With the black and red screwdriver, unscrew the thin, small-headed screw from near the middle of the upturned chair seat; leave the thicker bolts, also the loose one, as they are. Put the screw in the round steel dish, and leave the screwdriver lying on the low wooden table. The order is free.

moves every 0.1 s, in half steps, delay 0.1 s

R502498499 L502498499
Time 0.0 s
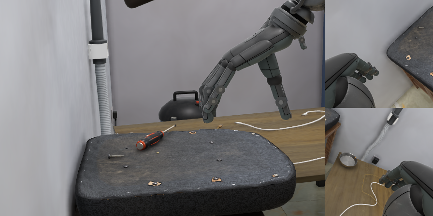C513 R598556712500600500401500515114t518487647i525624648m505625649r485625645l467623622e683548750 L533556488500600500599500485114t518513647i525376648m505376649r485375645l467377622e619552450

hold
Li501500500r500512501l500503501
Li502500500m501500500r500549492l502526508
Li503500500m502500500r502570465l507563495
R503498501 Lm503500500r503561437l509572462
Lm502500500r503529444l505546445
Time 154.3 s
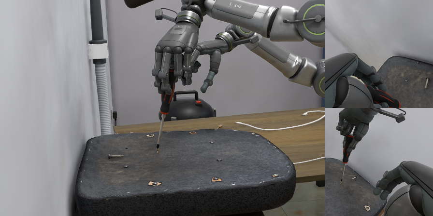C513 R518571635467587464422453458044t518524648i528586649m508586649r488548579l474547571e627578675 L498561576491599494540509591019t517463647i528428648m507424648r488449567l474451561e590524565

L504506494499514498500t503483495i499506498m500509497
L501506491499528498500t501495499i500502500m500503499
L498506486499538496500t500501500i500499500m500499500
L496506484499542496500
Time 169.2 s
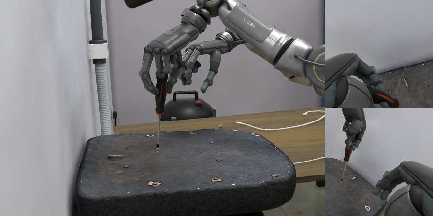C513 R518571635467587464422453458044t518524648i528586649m508586649r488548579l474547571e627578675 L494560573491600499585508552020t517462647i528427648m508424648r488450567l474451561e590547551

L515508509497444499500
L512508508499454498500
L512508508500458500500
L510508509500458500500
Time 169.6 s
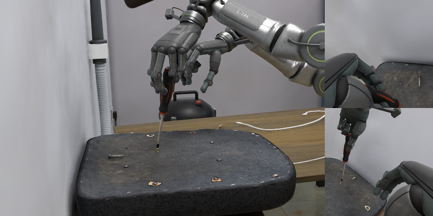C513 R518571635467587464422453458044t518524648i528586649m508586649r488548579l474547571e627578675 L497561575491599496558509581020t517462647i528426648m508424648r488450567l474451561e590537560

L510508504499466498500
hold
L507508497
hold
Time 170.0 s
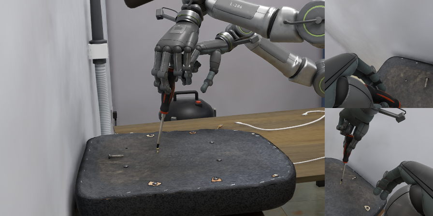C513 R518571635467587464422453458044t518524648i528586649m508586649r488548579l474547571e627578675 L498561576492599494541509591020t517462647i528426648m508424648r488450567l474451561e590524565

hold
L505508496500502500500t504478493i499508498m499513495r500499499l500499500
L504508494499514498500t502489497i499504499m499507498
L501508491499526498500t500501500i499500500m500501500r500501500l500501500
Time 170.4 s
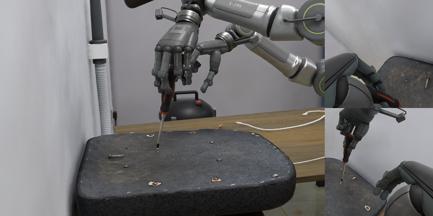C513 R518571635467587464422453458044t518524648i528586649m508586649r488548579l474547571e627578675 L498560576492599494540509591020t518462647i528426648m508424648r488449567l474451561e590524565

L497508488499536498500i500499500m501500500r500501500l500501500
L497506486499540498500t500501500m501499500
L497506486499542498500i500499500
L497502486499544498500t500501500i500499500m500498500
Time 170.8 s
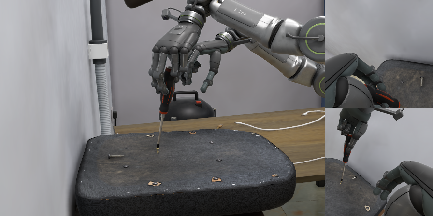C513 R518571635467587464422453458044t518524648i528586649m508586649r488548579l474547571e627578675 L497561575491599495556509582023t518464647i528425648m508422649r488450567l474451561e590536560

L488500487499562496500t500503500i500497500m500496500
L480496489497586497500t499504500i500497500
L475494491495606498500t500502500m500499500
L474490493495616498500t500502500r500501502l501500502
